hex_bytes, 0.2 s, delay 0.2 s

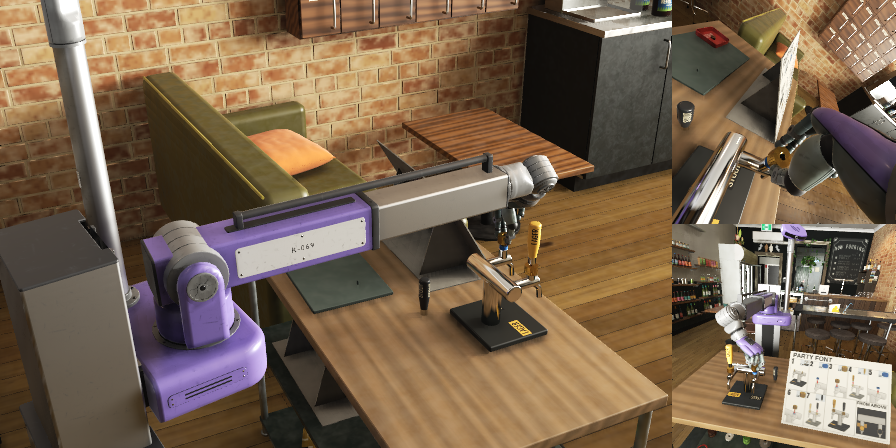R 364 898 1650, 0 100 0, -22 0 98, 23, tips 14 27 122, 24 65 123, 6 66 123, -8 29 64, -17 31 57. Base. Camera 1886, -2 46 89, 100 4 0

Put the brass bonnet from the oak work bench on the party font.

80680182D800800800EA2800800800800800800800800800800800800800800800800800800
